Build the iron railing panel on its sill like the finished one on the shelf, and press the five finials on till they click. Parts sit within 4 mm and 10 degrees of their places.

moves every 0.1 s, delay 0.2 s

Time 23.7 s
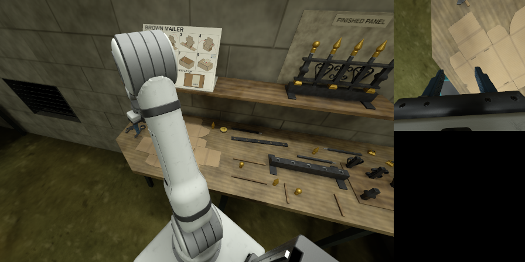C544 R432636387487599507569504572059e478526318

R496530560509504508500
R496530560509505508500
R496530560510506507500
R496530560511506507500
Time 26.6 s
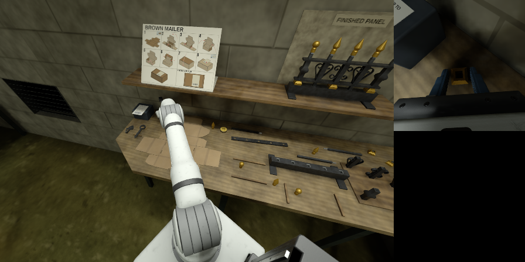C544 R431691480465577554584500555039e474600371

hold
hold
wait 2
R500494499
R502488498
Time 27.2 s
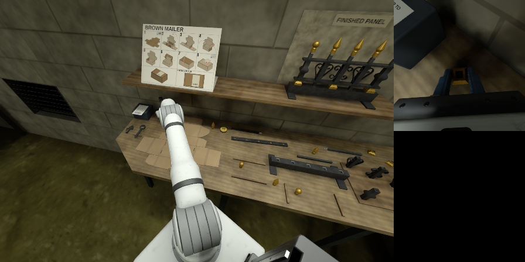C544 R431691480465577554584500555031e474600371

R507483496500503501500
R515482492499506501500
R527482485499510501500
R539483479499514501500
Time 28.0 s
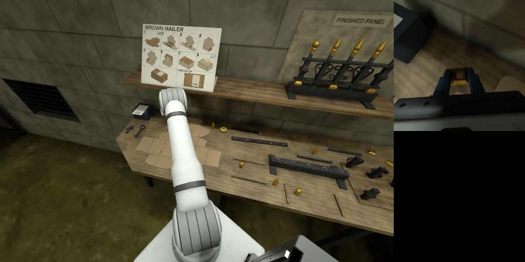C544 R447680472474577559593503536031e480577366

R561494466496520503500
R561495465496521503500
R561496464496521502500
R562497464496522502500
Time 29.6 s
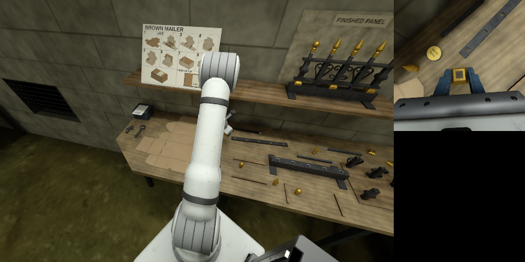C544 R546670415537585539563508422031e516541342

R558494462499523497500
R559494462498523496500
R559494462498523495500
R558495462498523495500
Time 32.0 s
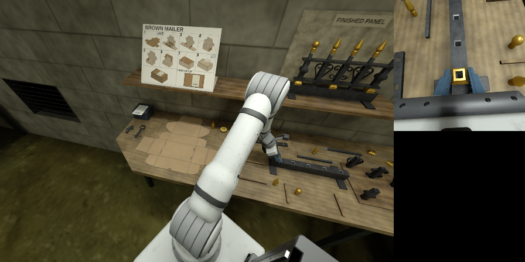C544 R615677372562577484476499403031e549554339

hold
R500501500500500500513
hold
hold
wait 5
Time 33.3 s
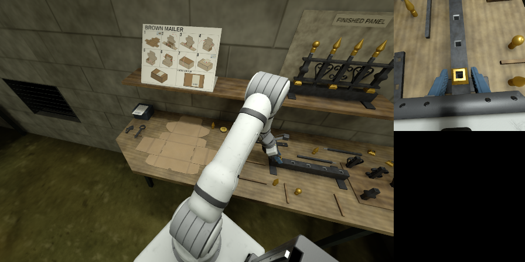C544 R615677372562577484476499403044e548554339

R488480503500498501500
R476485505500494502500
R462490508499491503500
R449494511499488503500
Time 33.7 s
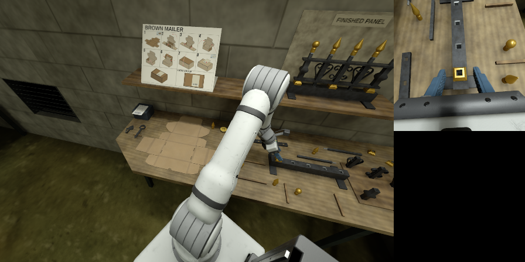C544 R611669373562577485478499402056e545548337

R441496513499487503500
R438498513499486503500
R443499512499486503500
R452500510499487503500
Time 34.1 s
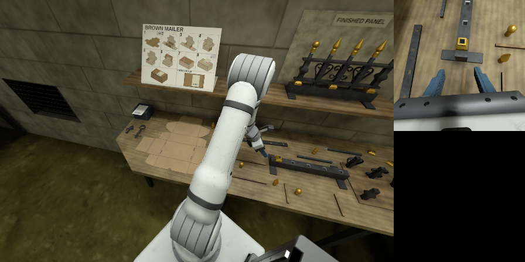C544 R589666377560580495496497400056e533541335

R464500508500490503500
R477501505500494502500
R488500503500497501500
R495500501
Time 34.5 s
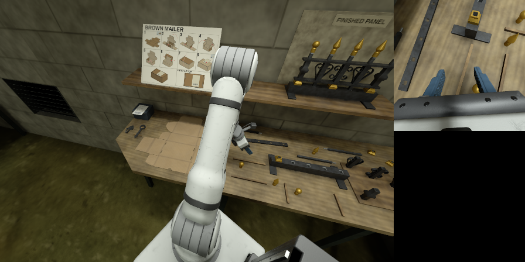C544 R570666381558582505513496401056e523537335

hold
hold
hold
B497500500
B487500501
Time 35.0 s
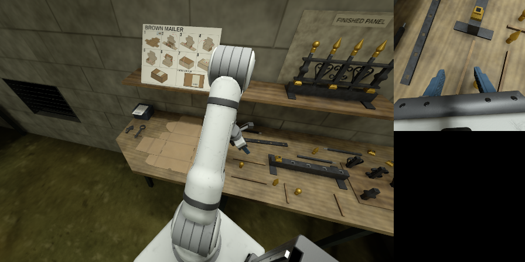C544 R568666381557582506515496401056e521536335

B475500501
B465500502
B461500503
B461500504
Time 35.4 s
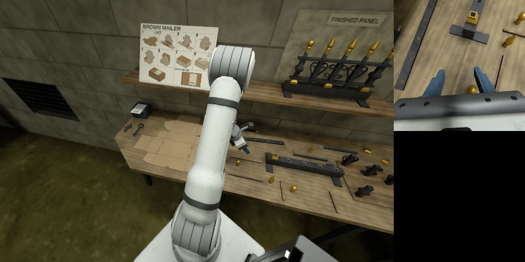C544 R568666381557582506515496401056e519536336

B466500505
B476500505
B489500505
B497499502
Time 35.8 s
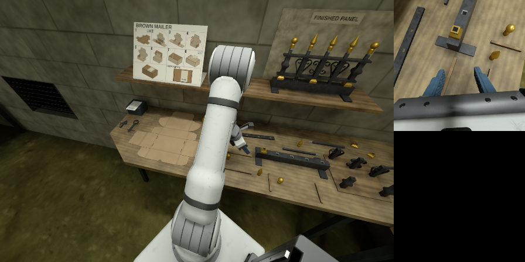C544 R568666382557582506515497401056e519536336

B500499496
B500499490
B500499482
B500499472
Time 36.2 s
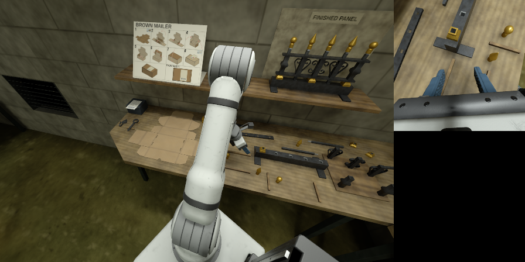C544 R568666381557582506515496401056e521536334

R501500499 B501499463
R501500499 B501499457
B501499452
B501499445
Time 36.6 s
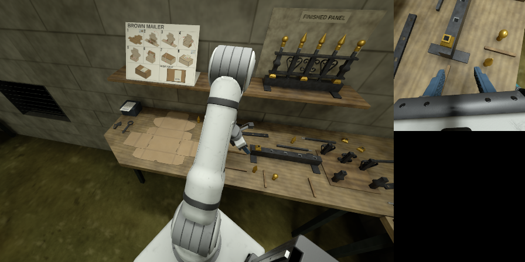C544 R568666381557582506515496401056e520536335

R501500500 B500499439
B500499435
B500499429
B500499423
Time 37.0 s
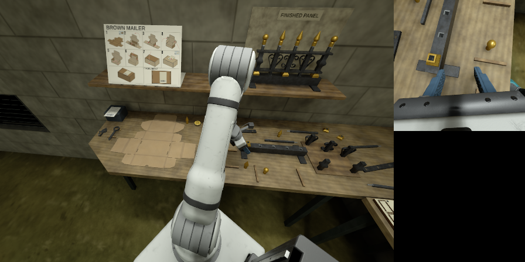C544 R568666381557582506515496401056e520536335

R500500500 B500499417
B500499412
B501498406
B501498401
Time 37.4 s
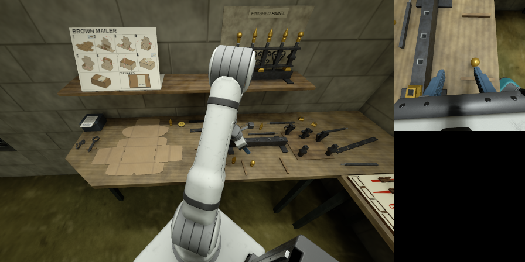C544 R568666381557582506515496401056e520536335

B500499396
R501499498 B501497392
B501497390
B499499389
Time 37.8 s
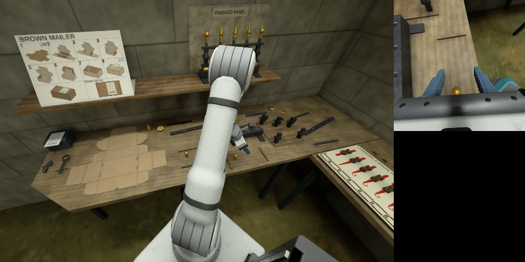C544 R569666382557582506515497401056e519536335

B498498386
B501494387
B500497388
B498499389
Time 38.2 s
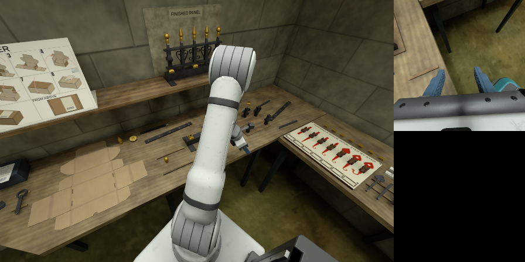C544 R569665382557582506515497401056e519536335

B501495389
B500495391
B496501398
B497498393
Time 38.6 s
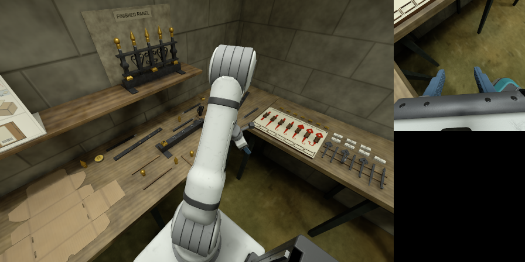C544 R569667380557582505515496401056e519536333

B499494394
B496499398
B497498393
B501493396
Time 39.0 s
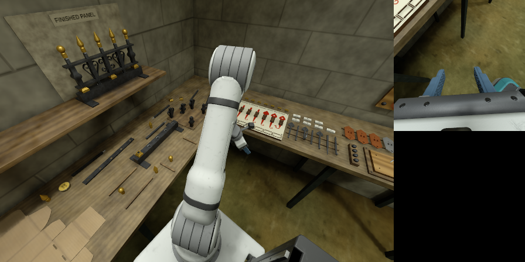C545 R568668380557582505515495401056e519536332

B499498400
B499500397
B502495399
B500497402
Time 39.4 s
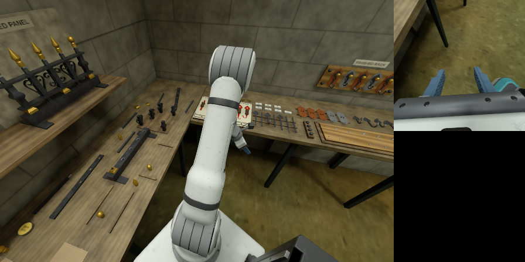C544 R569666381557582506515496401056e519536336

B497501406
B499497408
B500495410
B498500416
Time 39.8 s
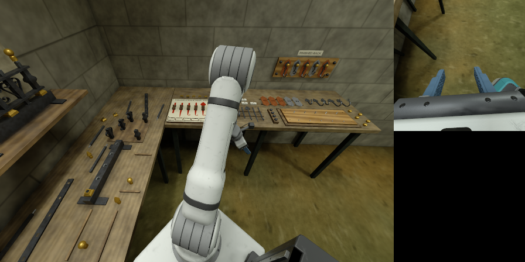C544 R569665382557582506515497401056e521536337

B499498415
R499500501 B501495419
B499499425
B498499427
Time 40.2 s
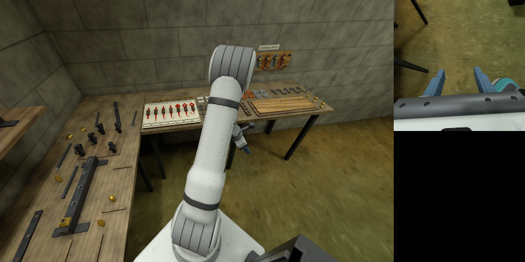C544 R569666381557582506515497401056e520536335

B501496433
B500498438
B499499442
B500497446
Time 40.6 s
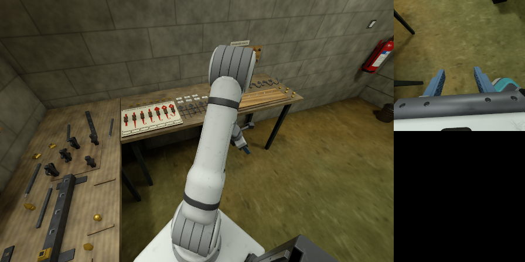C544 R568666381557582506515496401056e521536334

B499497452
B497498458
R499498497 B498498462
B498497467
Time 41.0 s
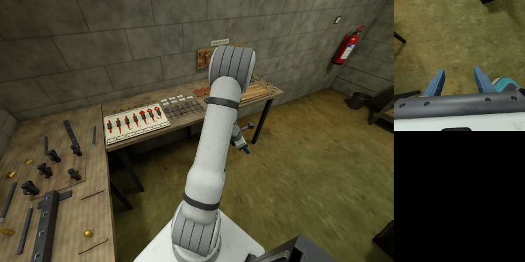C544 R568666381557582505515496401056e520536334

B498498473
B498498479
R500499500
B500497490
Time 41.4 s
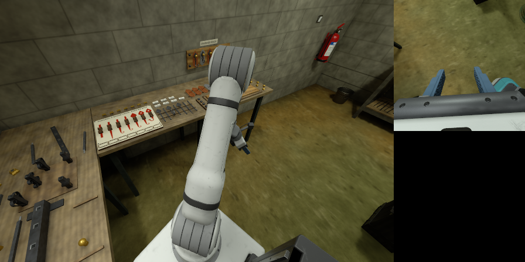C544 R568666381557582506515496401056e521536335

B505497493
B512497496
B518498500
B523498505
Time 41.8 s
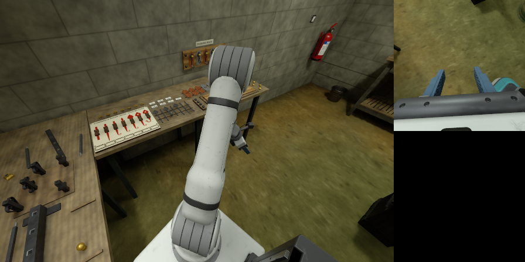C544 R568666382557582506515497401056e521536335

B528499507
B533499509
B538499510
R499500500 B542500510
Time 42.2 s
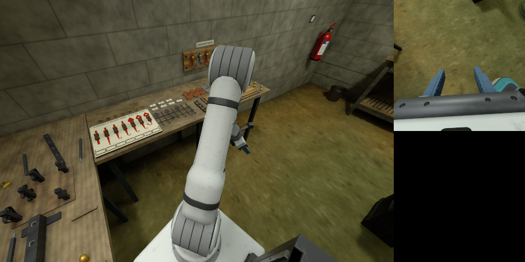C544 R568666381557582506515497401056e522536334

B546500510
B549501510
B552501510
B554501510
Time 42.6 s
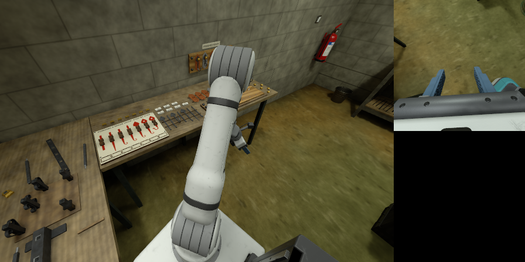C544 R568666381557582506515496401056e521536335

B555502510
B555502510
B555503510
B555503509
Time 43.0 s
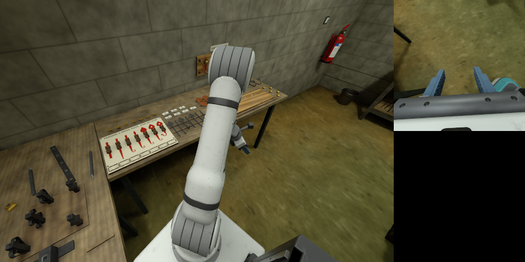C544 R568666381557582506515496401056e523536333

B553503507
B551503506
B548503504
B544504502
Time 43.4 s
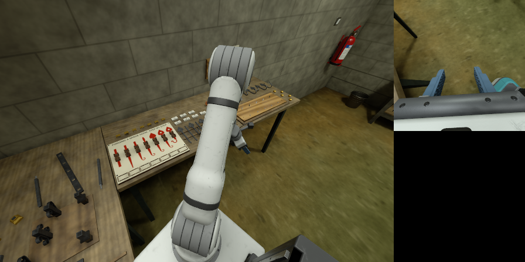C544 R568666381557582506515496401056e523536332

B541504499
B537504496
B532504494
B526504492
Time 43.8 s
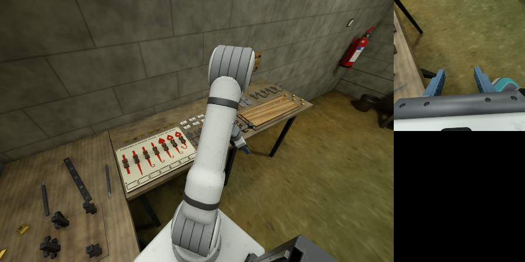C544 R568666381557582506515496401056e523536333

B521504491
B515504490
B509504490
hold
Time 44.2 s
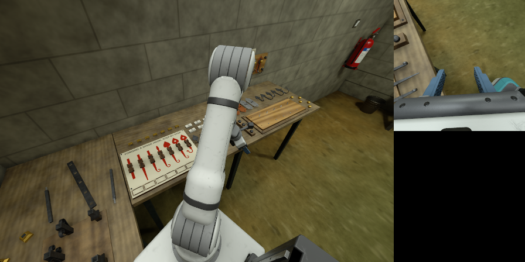C544 R568666381557582506515496401056e521536334

hold
hold
hold
hold
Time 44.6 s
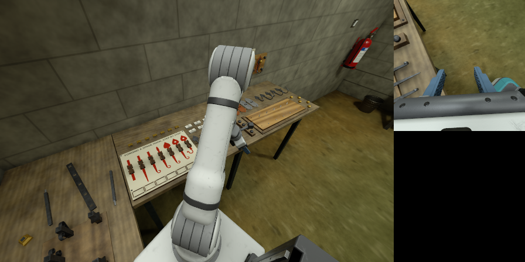C544 R568666381557582506515496401056e521536335

hold
R499500500 B500500500
R494501499500498501500
R487502497500496503500
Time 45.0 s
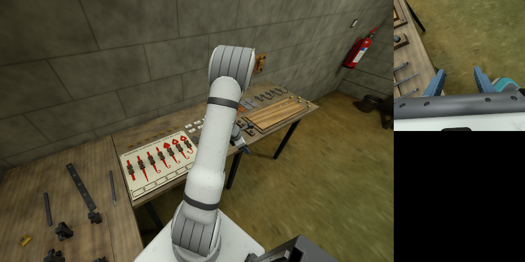C544 R568666381557582506515496401056e521536335

R475503496501492505500
R462505494501488507500
R449506492500484509500
R441506490500481510500
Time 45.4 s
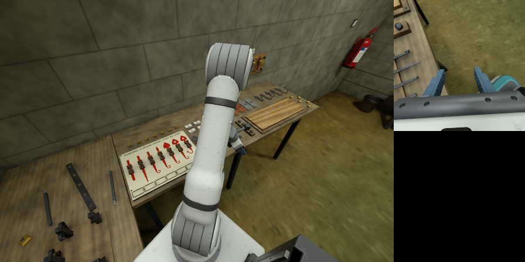C544 R560667380552585511524498403056e519535333

R436506489499478511500
R434506488498477512500
R434505487497476512500
R434504486496475511500
